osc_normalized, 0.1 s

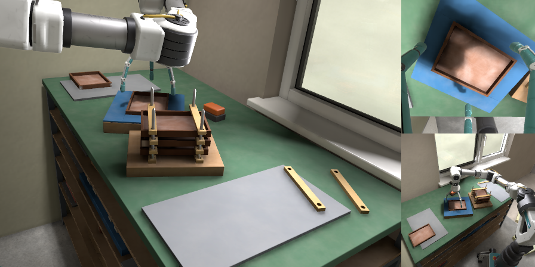R 581 -342 909, 1 0 -100, -96 -29 -1, 175, tips 0 -94 200, 82 47 200, -82 47 200. Base. Camera -466 -757 1290, 88 19 -44, 25 -97 8

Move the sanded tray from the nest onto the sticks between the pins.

[-0.005, -0.002, -0.076, 0.014, -0.004, 0.000, -1.00, 0.000, 0.000, 0.000, 0.000, 0.000, 0.000, 0.000, 0.000, 0.000, 0.000, 0.000, 0.000]
